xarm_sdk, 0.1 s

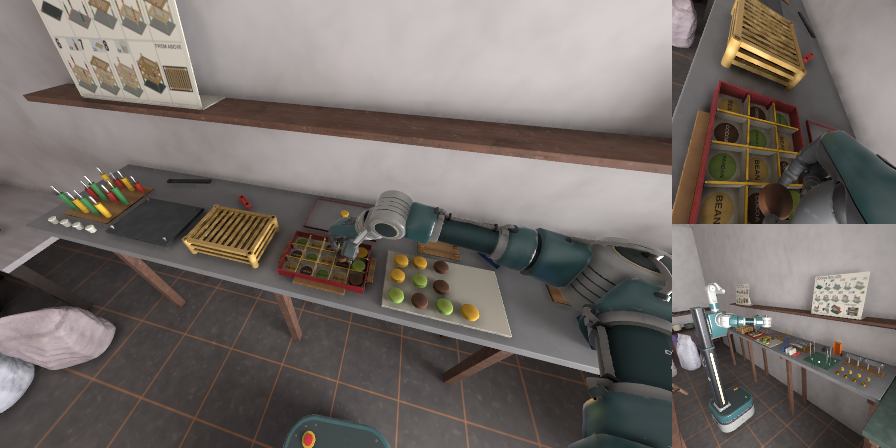R 496 47 54, -1 0 -100, 56 83 -1, 17, tips 15 25 124, 15 68 125, 6 45 66, -10 42 58, -21 41 53. Base. Head 9 46. Camera 134 9 543, 69 10 -72, 15 -99 0
arm.set_servo_cartesian([496.2, 47.5, 53.5, -179.5, -0.4, 146.1])
arm.set_gripper_position(147)
arm.move_thumb(15.1, 24.7, 124.0)
arm.move_index(15.3, 68.0, 125.2)
arm.move_middle(6.4, 44.7, 65.6)
arm.move_ring(-9.7, 42.1, 58.3)
arm.move_little(-21.5, 41.2, 52.8)
base.move(0.0, 0.0, 0.0)
head.move(8.5, 45.7)

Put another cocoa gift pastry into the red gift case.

arm.set_servo_cartesian([496.0, 47.4, 50.2, -179.6, -0.5, 146.1])
arm.set_gripper_position(13)
arm.move_thumb(15.8, 30.5, 123.0)
arm.move_index(15.9, 62.3, 124.1)
arm.move_middle(6.4, 44.7, 65.5)
arm.move_ring(-9.7, 42.2, 58.1)
arm.move_little(-21.2, 41.3, 52.8)
base.move(-0.1, 0.0, 0.0)
